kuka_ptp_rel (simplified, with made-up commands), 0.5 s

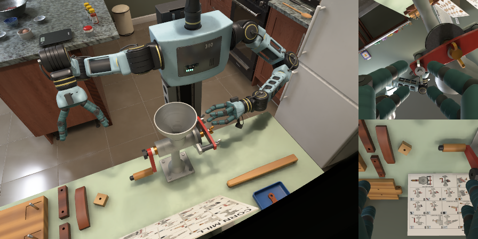R joints 115 122 -72 125 100 -100 -86, 300 -489 292, 50 0 -87, 0 100 0, 112, tips 19 -66 131, 19 66 131, -19 66 131, -19 -66 131. L joints 25 51 -56 127 -48 29 -22, 327 -44 164, 0 -100 0, 88 0 48, 22, tips 18 18 131, 19 -20 131, -19 -19 131, -19 19 131. Torso joints 701. Base. Camera 835 -348 832, -62 21 -76, 37 93 -5

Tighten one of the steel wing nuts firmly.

L: PTP_REL {A1 2.94, A2 -0.11, A3 -2.64, A4 0.24, A5 0.38, A6 -1.77, A7 7.32}
L: GRIP(20.4)
L: SET_thumb({thumb_x 0.0, thumb_y 1.9, thumb_z 0.8})
L: SET_index({index_x 0.0, index_y -1.1, index_z 0.8})
L: SET_middle({middle_x 0.0, middle_y -2.3, middle_z 0.8})
L: SET_ring({ring_x 0.0, ring_y 1.7, ring_z 0.8})
